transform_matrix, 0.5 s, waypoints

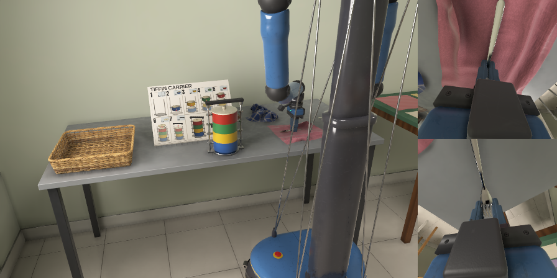R 358 -343 56, 0 0 -100, 90 -44 0, 24. L 378 -40 17, 0 0 -100, -100 1 0, 6. Base. Camera -1108 702 715, 89 -17 -42, -21 -98 -4
right matrix: 0.435 0.900 -0.001 0.358 0.900 -0.435 0.002 -0.343 0.001 -0.002 -1.000 0.056; gripper: 0.024
left matrix: -0.007 -1.000 0.002 0.378 -1.000 0.007 0.002 -0.040 -0.002 -0.002 -1.000 0.017; gripper: 0.006
base: 0.000 0.000 0.000

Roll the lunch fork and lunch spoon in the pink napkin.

right matrix: 0.436 0.900 -0.001 0.358 0.900 -0.436 0.002 -0.343 0.002 -0.002 -1.000 0.056; gripper: 0.000
left matrix: -0.004 -1.000 0.003 0.378 -1.000 0.004 0.001 -0.040 -0.001 -0.003 -1.000 0.018; gripper: 0.018
